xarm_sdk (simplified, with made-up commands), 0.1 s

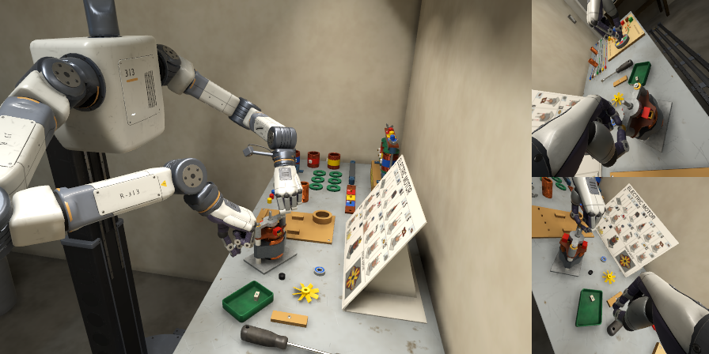R 441 -202 178, -2 -1 -100, 86 50 -2, 0, tips 13 38 123, 19 48 125, 7 44 68, -10 41 61, -21 40 55. L 491 65 132, 5 4 -100, -28 96 2, 1, tips 18 -36 107, 18 -60 109, 6 -43 72, -10 -40 65, -21 -39 59. Base. Camera 668 -846 644, -22 89 -39, 97 24 -1
right.set_servo_cartesian([441.0, -201.7, 178.1, -178.7, 0.1, 120.3])
right.set_gripper_position(0)
right.move_thumb(12.7, 38.0, 123.3)
right.move_index(19.1, 48.0, 124.7)
right.move_middle(6.5, 43.7, 68.4)
right.move_ring(-9.9, 41.0, 60.5)
right.move_little(-21.1, 39.7, 54.7)
left.set_servo_cartesian([491.4, 64.7, 131.7, 178.6, 3.1, -163.6])
left.set_gripper_position(7)
left.move_thumb(17.9, -35.7, 106.6)
left.move_index(18.3, -59.7, 108.9)
left.move_middle(6.2, -43.4, 72.5)
left.move_ring(-9.7, -40.4, 64.7)
left.move_little(-21.1, -38.5, 58.6)
base.move(0.0, 0.0, 0.0)

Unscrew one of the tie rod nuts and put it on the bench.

right.set_servo_cartesian([441.2, -201.8, 178.3, -178.7, 0.0, 120.3])
right.move_thumb(14.4, 41.8, 122.1)
right.move_index(19.0, 50.1, 124.5)
right.move_middle(6.5, 43.7, 68.3)
right.move_ring(-10.1, 41.3, 61.0)
right.move_little(-20.6, 39.7, 54.5)
left.set_servo_cartesian([492.1, 63.2, 132.5, 179.6, 2.5, -187.2])
left.set_gripper_position(0)
left.move_thumb(17.7, -36.3, 105.9)
left.move_index(18.8, -55.2, 106.4)
left.move_middle(6.1, -43.8, 73.9)
left.move_ring(-9.8, -40.5, 65.9)
left.move_little(-20.9, -38.6, 59.7)
